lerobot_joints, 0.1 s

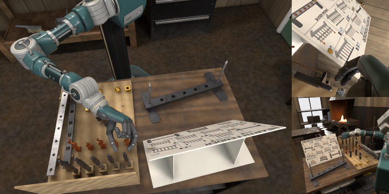R joints 105 91 -100 102 66 -26 -48, 594 -498 211, 70 -58 -42, 64 77 0, 29, tips 15 25 124, 24 69 125, 6 68 125, -10 40 66, -21 39 60. Torso joints 565. Base. Camera 799 -569 823, -39 36 -85, 72 70 -4
{"j1.pos": 104.5, "j2.pos": 90.6, "j3.pos": -100.4, "j4.pos": 101.5, "j5.pos": 65.7, "j6.pos": -25.8, "j7.pos": -48.2, "grip.pos": 30, "thumb_x.pos": 14.7, "thumb_y.pos": 24.9, "thumb_z.pos": 124.4, "index_x.pos": 23.6, "index_y.pos": 68.9, "index_z.pos": 125.3, "middle_x.pos": 5.9, "middle_y.pos": 68.4, "middle_z.pos": 125.3, "ring_x.pos": -9.7, "ring_y.pos": 40.2, "ring_z.pos": 66.2, "little_x.pos": -21.3, "little_y.pos": 39.1, "little_z.pos": 59.7, "t1.pos": 564.8, "forward.pos": 0.0, "left.pos": 0.0, "turn_left.pos": 0.0}

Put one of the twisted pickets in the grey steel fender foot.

{"j1.pos": 102.8, "j2.pos": 89.5, "j3.pos": -101.4, "j4.pos": 99.2, "j5.pos": 65.3, "j6.pos": -22.7, "j7.pos": -48.1, "grip.pos": 30, "thumb_x.pos": 14.7, "thumb_y.pos": 24.9, "thumb_z.pos": 124.5, "index_x.pos": 23.5, "index_y.pos": 69.0, "index_z.pos": 125.3, "middle_x.pos": 5.9, "middle_y.pos": 68.6, "middle_z.pos": 125.4, "ring_x.pos": -9.7, "ring_y.pos": 40.3, "ring_z.pos": 65.5, "little_x.pos": -21.3, "little_y.pos": 39.1, "little_z.pos": 60.3, "t1.pos": 564.8, "forward.pos": 0.0, "left.pos": 0.0, "turn_left.pos": 0.0}
